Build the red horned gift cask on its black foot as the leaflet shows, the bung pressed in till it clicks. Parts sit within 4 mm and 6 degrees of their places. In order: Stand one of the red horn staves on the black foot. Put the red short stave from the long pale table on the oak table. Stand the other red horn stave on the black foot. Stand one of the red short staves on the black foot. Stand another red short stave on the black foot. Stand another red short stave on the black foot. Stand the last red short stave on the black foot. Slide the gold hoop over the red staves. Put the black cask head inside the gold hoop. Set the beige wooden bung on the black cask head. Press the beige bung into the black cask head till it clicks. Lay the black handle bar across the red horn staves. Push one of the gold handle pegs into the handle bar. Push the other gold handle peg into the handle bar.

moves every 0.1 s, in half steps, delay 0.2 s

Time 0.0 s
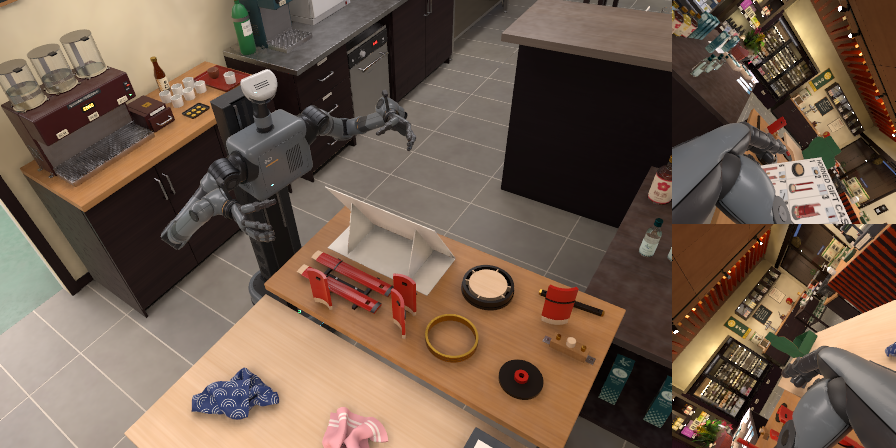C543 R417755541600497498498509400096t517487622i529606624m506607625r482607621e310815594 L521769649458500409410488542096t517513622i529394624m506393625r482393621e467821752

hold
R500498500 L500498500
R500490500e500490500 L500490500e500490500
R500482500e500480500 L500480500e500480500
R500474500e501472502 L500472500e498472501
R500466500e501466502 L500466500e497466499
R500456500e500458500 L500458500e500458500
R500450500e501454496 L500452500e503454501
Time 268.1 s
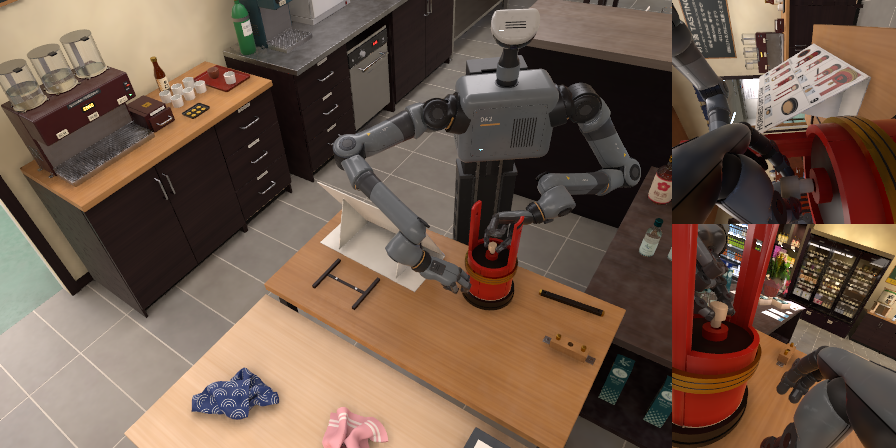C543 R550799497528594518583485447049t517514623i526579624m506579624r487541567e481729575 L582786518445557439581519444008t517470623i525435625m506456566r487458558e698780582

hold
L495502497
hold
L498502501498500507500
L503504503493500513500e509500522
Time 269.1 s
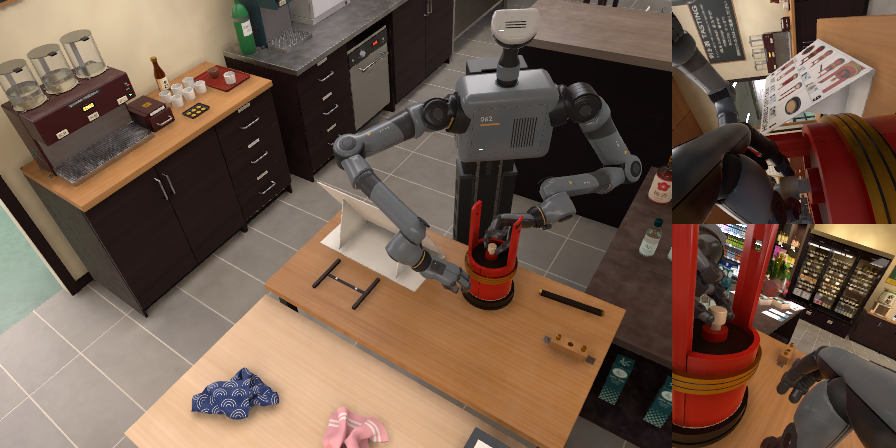C543 R551799497528594518583485447049t517514623i526579624m506579624r487541567e481729575 L582788518439548436579524443008t517470623i525435625m506456566r487458558e700780586

Lt501492498i499509497m500499498
Lt502491498i499510497r500499498
Lt503490498i499511497m500500498
Lt502493498i499508498m500500499r500500499
Lt501498499i500503499m500500501r500501500
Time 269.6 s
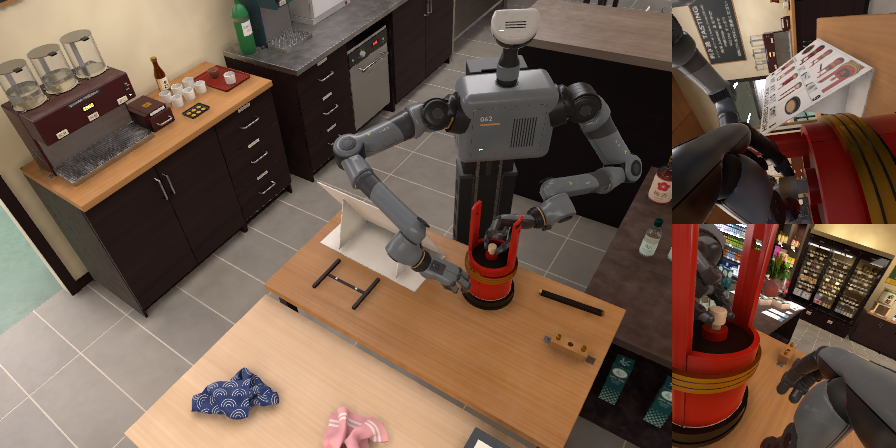C543 R550799497528594518583485447049t517514623i526579624m506579624r487541567e481729575 L582789518439548436579524443008t516469623i525436624m506455564r486457557e700780586

Lt500501500i500499500m500500501r500501501
Lt500501500
Lt500502500i500498500
Lt500503500i500498500
L500500500t501507500i501494500m500500502r500500501
Lt501509500i501493500m500501505r500501505
L500500500m500500506r500501505
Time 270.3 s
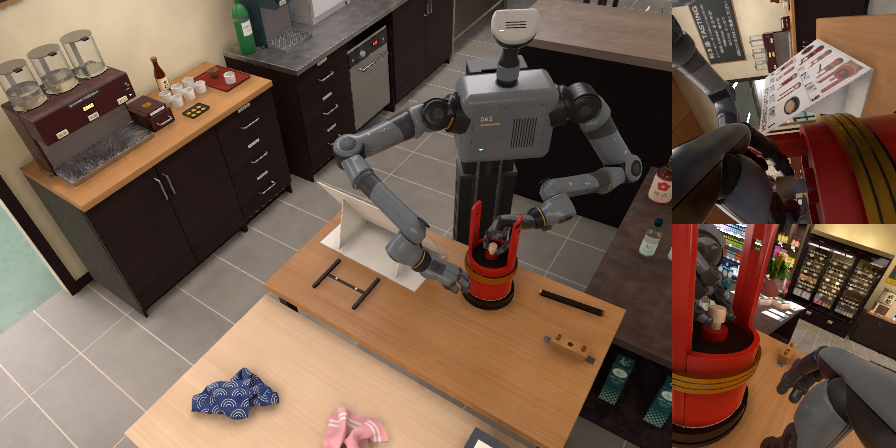C543 R550799497528594518583485447049t517514623i526579624m506579624r487541567e481729575 L582789518439548436579524443012t515472623i525433624m506455565r487458558e700780586

Lm500500506r500501505
Lm500500505r500501504
hold
Lr500500502
Lm500500501
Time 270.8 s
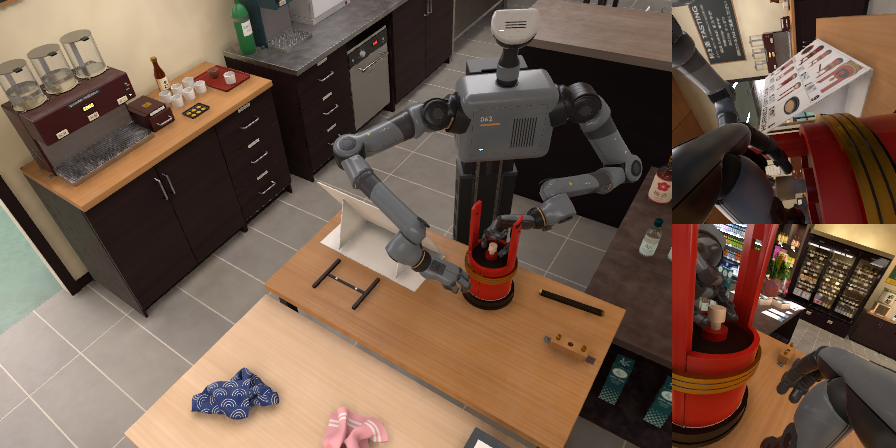C543 R550799497528594518583485447049t517514623i526579624m506579624r487541567e481729575 L582789518439548436579524443023t516481623i526426624m506456573r487460564e700780586

Lr500500501
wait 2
R504470499497490497500t500502500i500499500 L507486510
R510440497494478495500t500510500i500495500m500496500r500500499 L516470518
R514422498490472495500t500503500i500499500m500499500r500499500 L524460524e519490521
R520416504489468493500t500510499i500495500m500495500r500500498 L529460525501500504500e486516557
R525408513489464493500t500496500i500501500m500500501r500500501 L531480520510496512500e449540598
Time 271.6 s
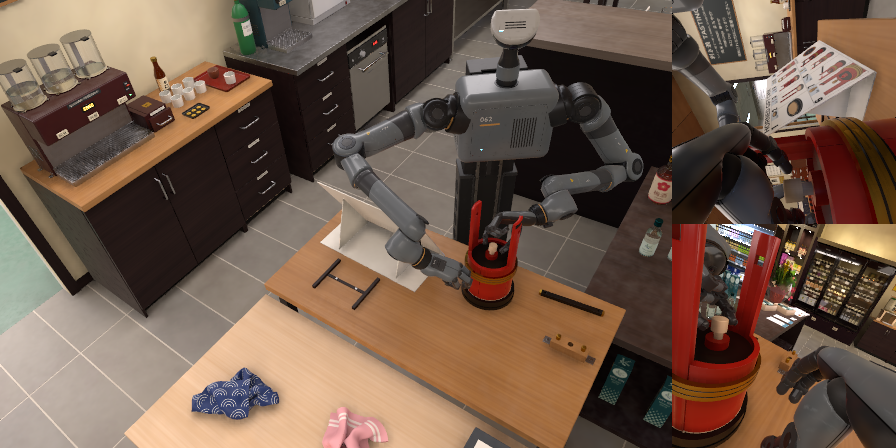C543 R551793496529594518587482454045t517517623i526577624m506579624r487541566e481728575 L584786520439548436579524443024t516481623i526426624m506456575r487460567e702779588

R531402520487462493500 L531498513517490522500e445532605
R536400527486460494500 L534506515524488530500e469508594
R544404532484458497500 L539508517528488535500e486492584
R553418542483454499500 L548508520532490540500e490484583
R560436550480452502500 L554506525534492542500e480482584
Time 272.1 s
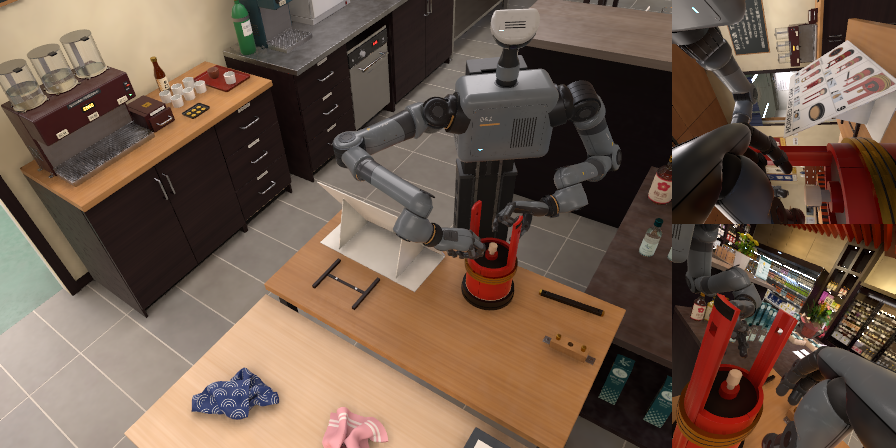C543 R558770500528595516595474485043t517518623i526576624m506577625r487540567e482723571 L592781525437547438577539450024t516481623i526426624m506456575r487460567e695784610

R560470552479452507500 L555504527537494543500e470484579
R556508552481454512500 L555504527537496543500e467486567
R549542543484458516500 L557504520538498542500e470490551
R541562531485464517500 L556504512540504540500
R534566521487470519500 L551502501543510537500
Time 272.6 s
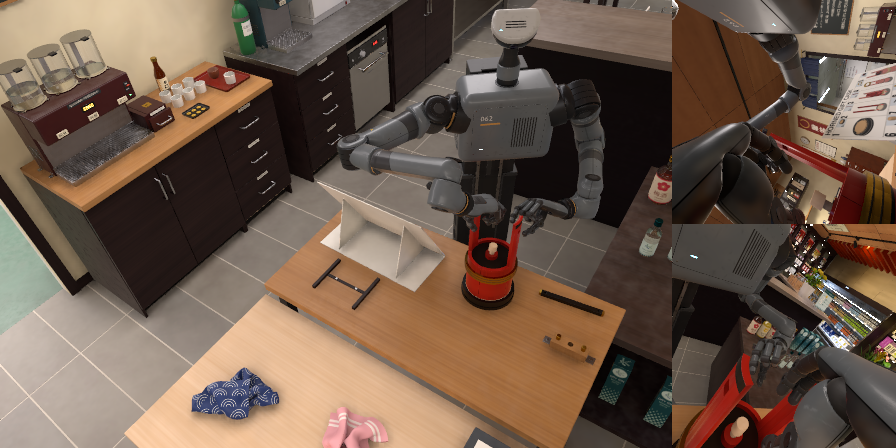C543 R574755514517598507591482537044t517516623i526577624m506577625r487540567e486722563 L607782533424537447555581478024t516481623i526426624m506456575r487460567e689779632

R525560513491474518500 L543502484546514532500
R514536506495486510500 L530502461547520523500
R504512501499496503500 L512500439548524512500e550514413
L494502420549526497500e567506385
L478506410548526485500e568498361
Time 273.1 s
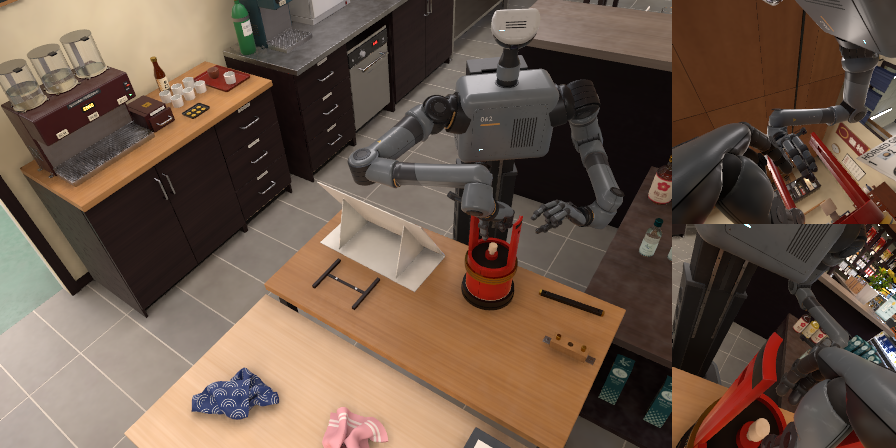C543 R581770519501600500580500560044t517516623i526577624m506577625r487540567e493728554 L619783531409529469526596513024t516481623i526426624m506456575r487460567e689780631

L469510409542524474500e561482353
L464512413540522467500e549466350
L467516427537518465500e537456365
L469520443533512465500
L475522462528508464500
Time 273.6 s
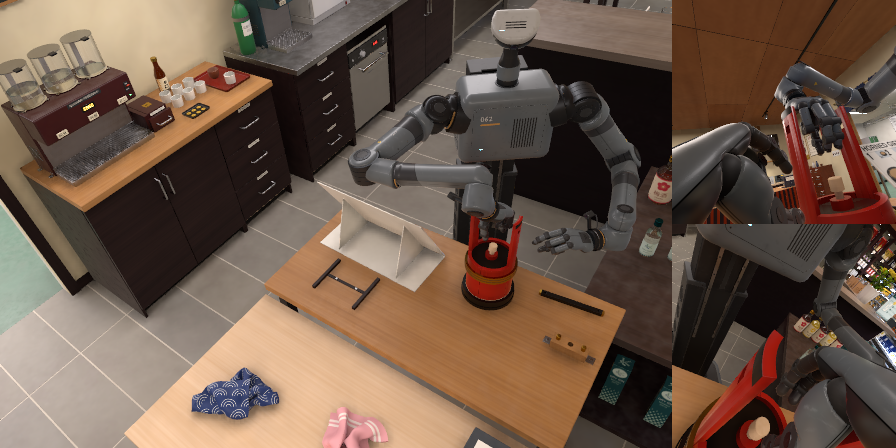C543 R581770519501600500580500560044t517516623i526577624m506577625r487540567e493728554 L614785511411546505543580542024t516481623i526426624m506456575r487460567e705777593

L482520476523506468500
L491514490512504479500
hold
hold
hold
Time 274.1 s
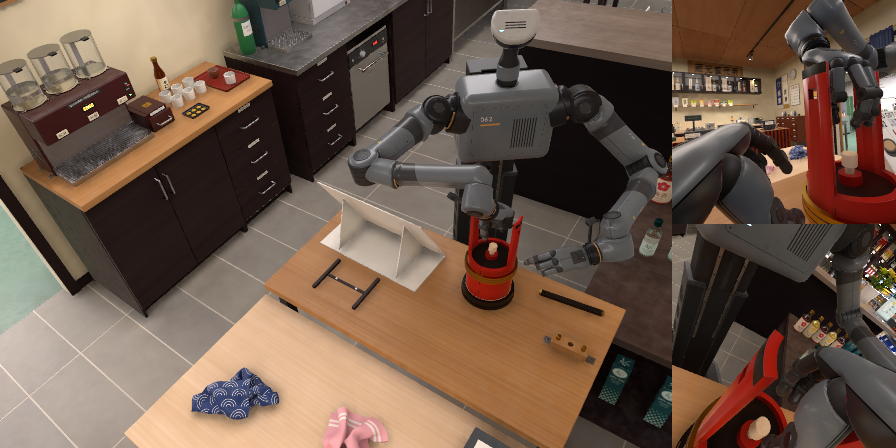C543 R581770519501600500580500560044t517516623i526577624m506577625r487540567e493728554 L608790500430565529568549554024t516481623i526426624m506456575r487460567e709767570

hold
R504528499497488499500e506508494
R508554500497478497500e517522486
R506556500499484498500e514528491
R502546499500494500500e506518498
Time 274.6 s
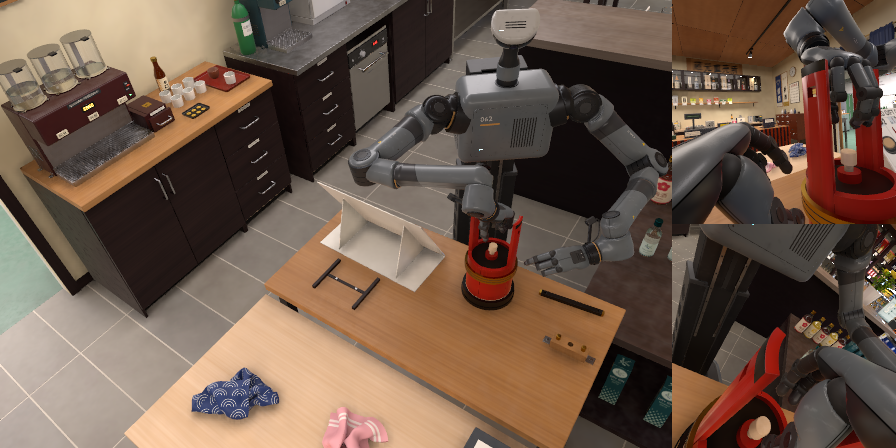C543 R582773519501600499578500563044t517516623i526577624m506577625r487540567e493729553 L608791500431566529569548554024t516481623i526426624m506456575r487460567e709766570

R500536500
R499528503
R499516503
hold
R502500499
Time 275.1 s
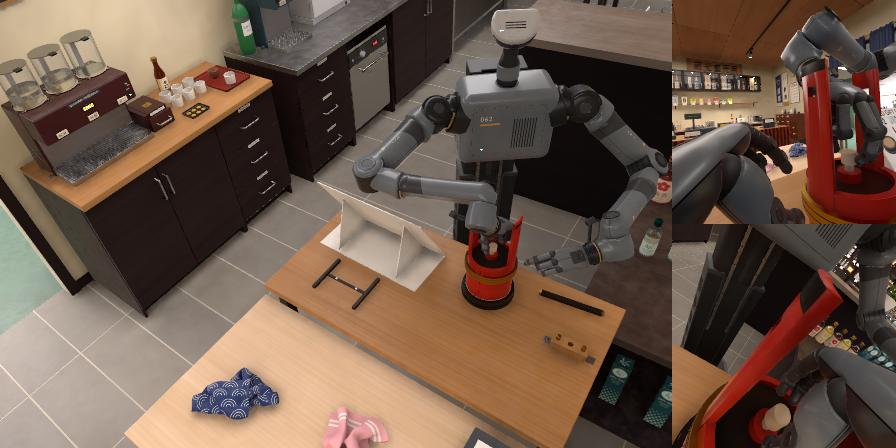C543 R582785519502600499573499569044t517516623i526577624m506577625r487540567e495734552 L608791500431566529569548554024t516481623i526426624m506456575r487460567e709767570

hold
hold
hold
Rt500505500i500495500m500494499
hold
Rm500494499
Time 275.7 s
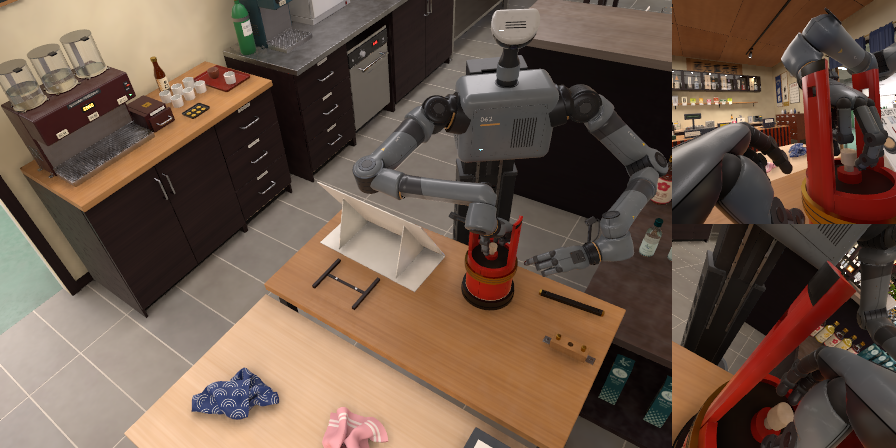C543 R583786519502600499573499569044t517516623i526577624m506577625r487540567e495734552 L608791500431566529569548554024t516481623i526426624m506456575r487460567e709767570

Rt500504500i500496500m500495500
Ri500496500
Rt500503500i500496500m500496500
Rt500503500i500496500m500496500
Rt500503500i500496500m500496500
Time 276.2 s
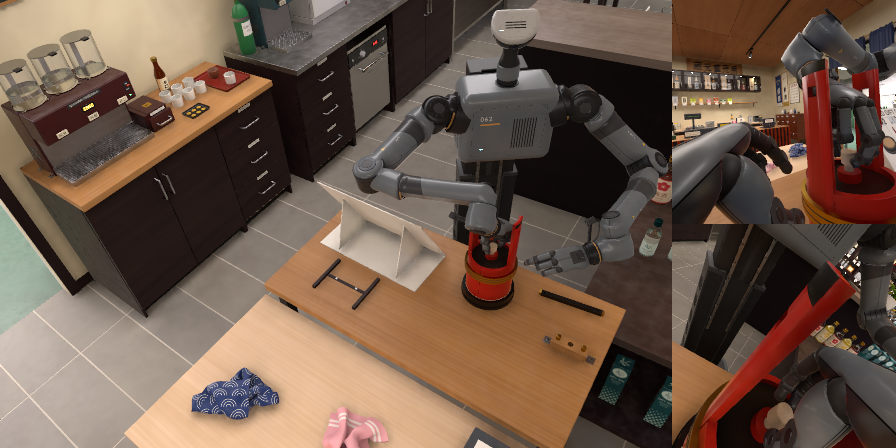C543 R583786519502600499573499569030t517523623i526569624m506568624r487540567e495734552 L608791500431566529569548554024t516481623i526426624m506456575r487460567e709767570

Rt500504500i500496500m500496500
Rt500504500i500496500m500496500
Rt500504500i500496500m500496500
Rt500501500i500495500m500495500
Ri500499500m500499500
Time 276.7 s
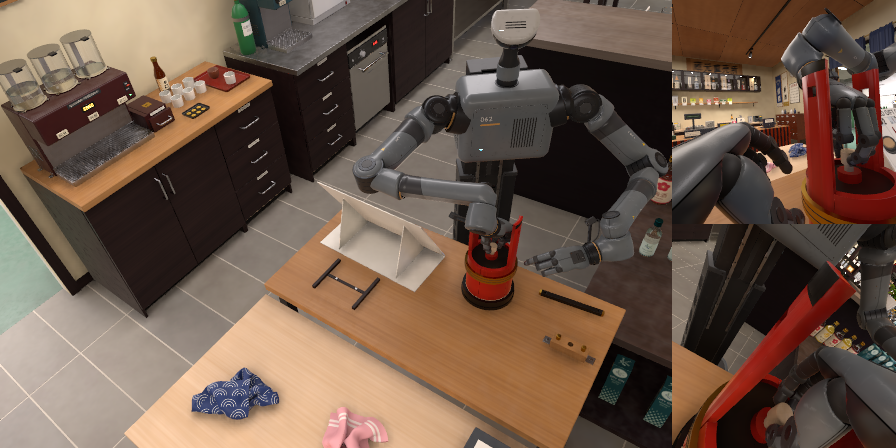C543 R583786519502600499573499569019t517527623i525563625m506562624r487540567e495734552 L608791500431566529569548554024t516481623i526426624m506456575r487460567e709767570

Rt501514496i500495498m500495497r500500498
Rt503528490i499489495m500490494r500500497
Rt504535485i499484493m500485492
Rt504533486r500500497
Ri499483494m500484493r500500497
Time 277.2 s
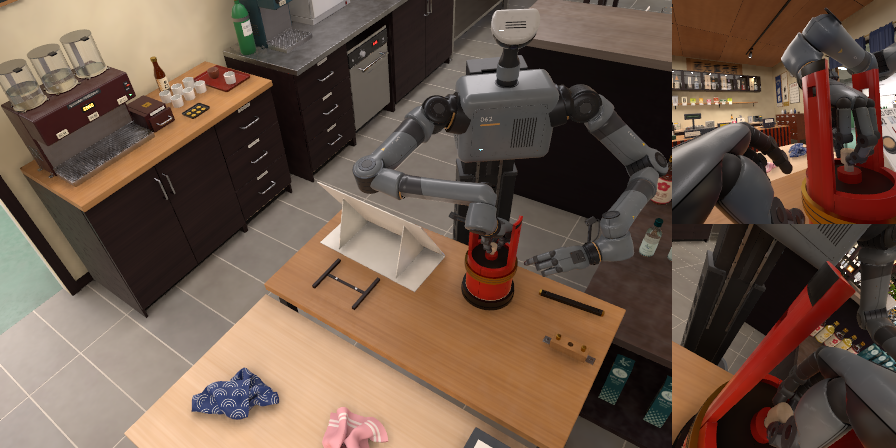C543 R583786519502600499573499569015t517530623i525562624m506560624r487540565e495734552 L608791500431566529569548554024t516481623i526426624m506456575r487460567e709767570

Rr500500497
Rr500500497
hold
R497500499501500496500m500484492r500501497
R495500497503500489500
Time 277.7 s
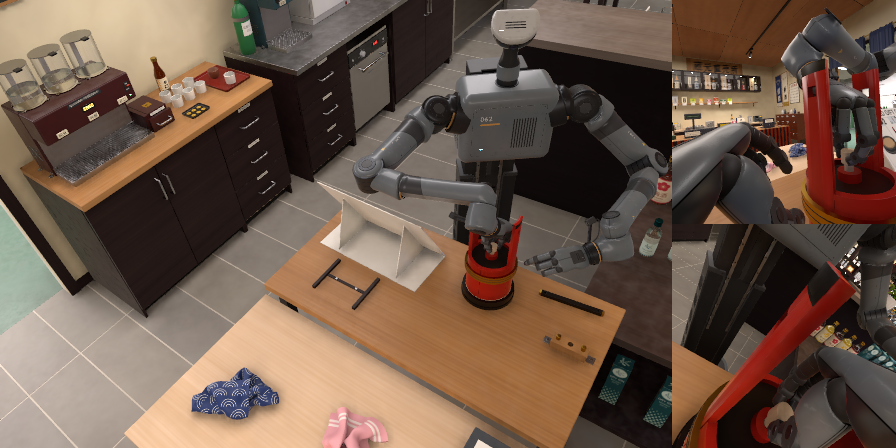C543 R583786519502600499573499569014t517530623i525561624m506560624r487540560e495734552 L608791500431566529569548554024t516481623i526426624m506456575r487460567e709767570

R493502498505500488500
R496506499r500501498
R500506500
R500508500500500500500
hold
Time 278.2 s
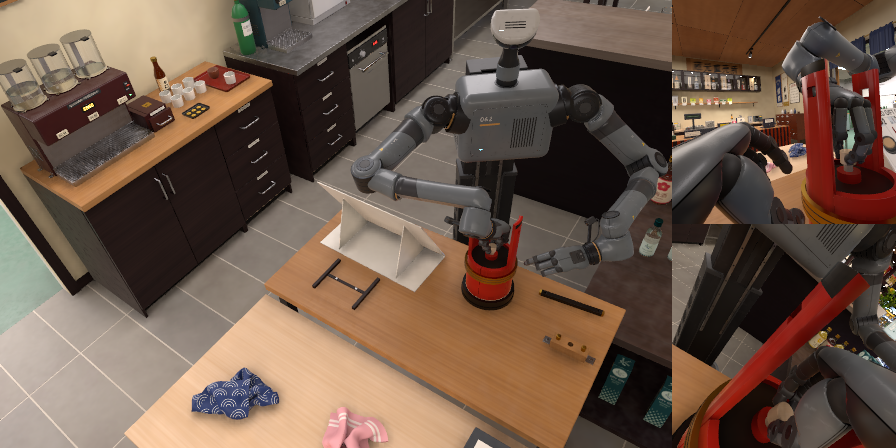C543 R582786518509600501572493569014t517530623i525561624m506560624r487542557e494736554 L608791500431566529569548554024t516481623i526426624m506456575r487460567e709767570

hold
hold
R500510500
R500516500
R500518500
R498518501
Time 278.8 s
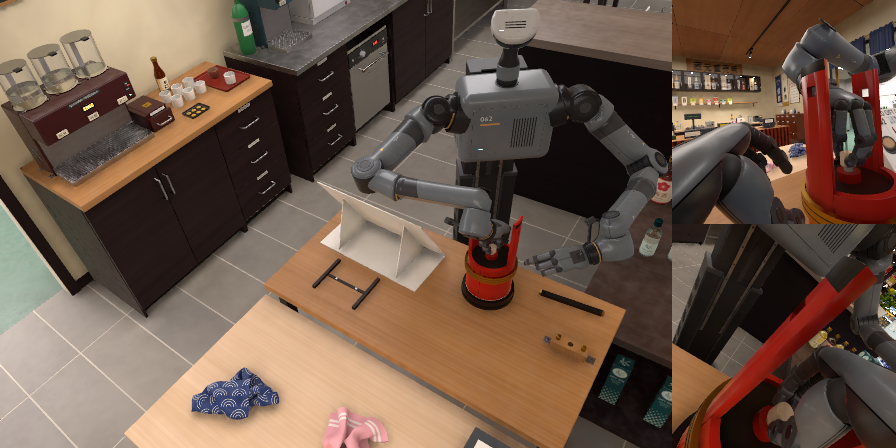C543 R582787518509600501572493569014t517531623i525561624m506560624r487542556e494736554 L608791500431566529569548554024t516481623i526426624m506456575r487460567e709767570

R498522501
R500524500
R500526500
R498526501
R498526501
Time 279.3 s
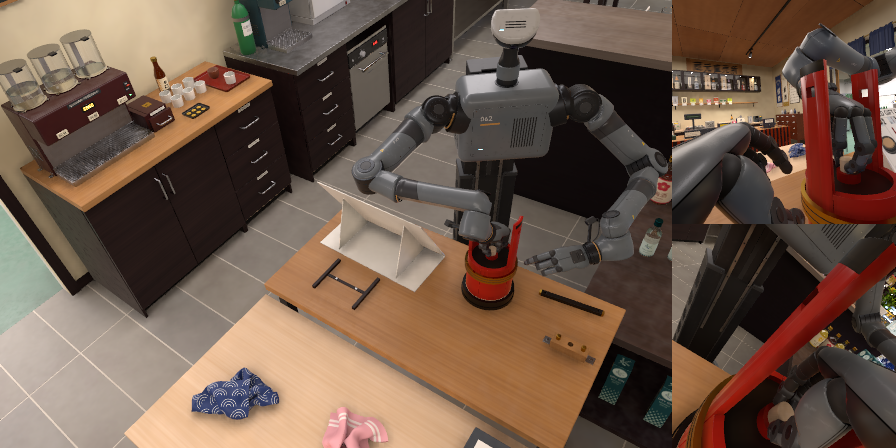C543 R582789518509600500572493569014t517531623i525561624m506560624r487542556e494737554 L608791500431566529569548554024t516481623i526426624m506456575r487460567e709767570

hold
hold
R498518501
R498510501
R498502501
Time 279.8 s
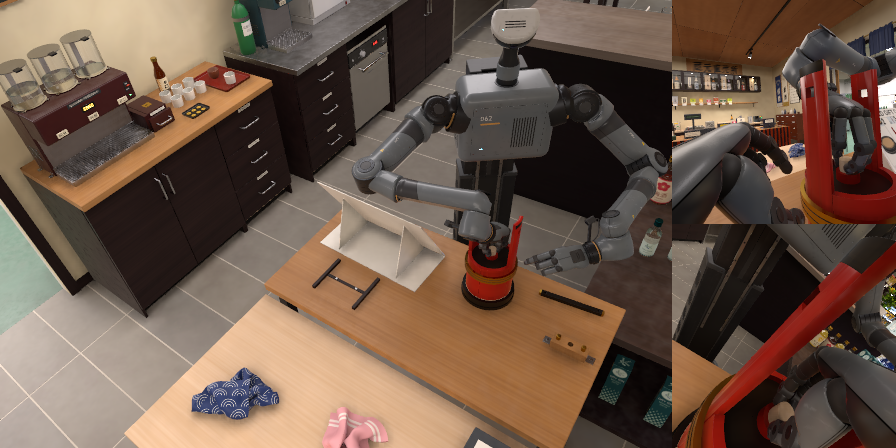C543 R582789518510600500572493569014t517531623i525561624m506560624r486542556e494737555 L608791500431566529569548554024t516481623i526426624m506456575r487460567e709767570

R498496501
R500496500
hold
R500498500
hold
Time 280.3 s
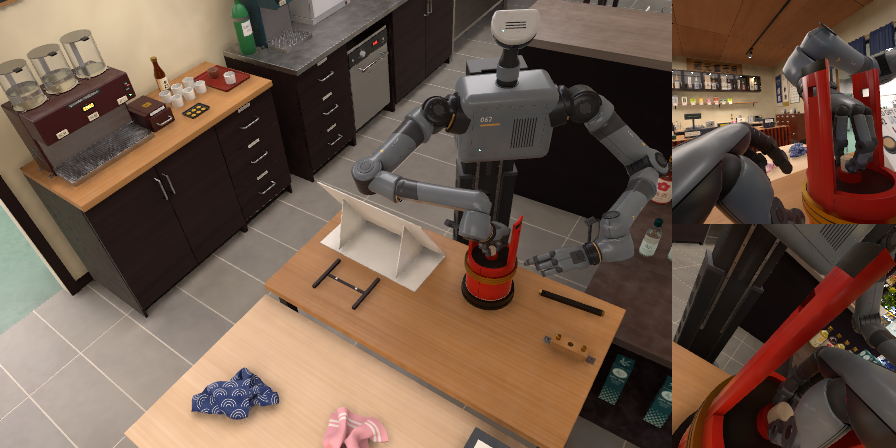C543 R582789518509600501572493569014t517531623i525561624m506560624r487542556e494737555 L608791500431566529569548554024t516481623i526426624m506456575r487460567e709767570

hold
R500502500
R500504500
hold
L500500500
hold
